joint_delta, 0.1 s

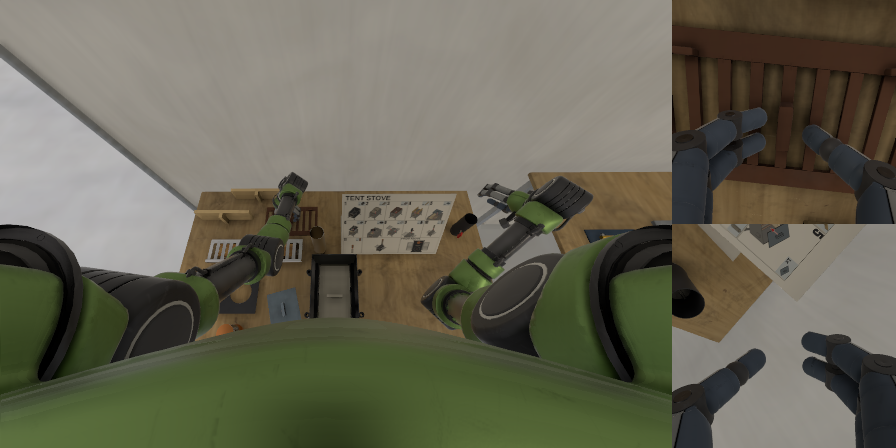R joints 46 8 118 0 -103 -92, 473 -499 336, 66 25 -71, 36 73 58, 29, tips 0 -24 145, 12 23 147, -12 22 146. L joints -8 22 50 -36 -87 -77, 543 213 35, -12 -5 -99, -2 100 -5, 29, tips 0 24 145, 12 -22 146, -12 -22 146. Torso joints 638. Base. Head 0 66. Camera 93 -1 970, 41 0 -91, 0 -100 0

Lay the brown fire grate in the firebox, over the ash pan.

R500500501500500500501t500499500i500500500m500500500 L500507470501521515490t500495499i500504500m500504500 B500500500
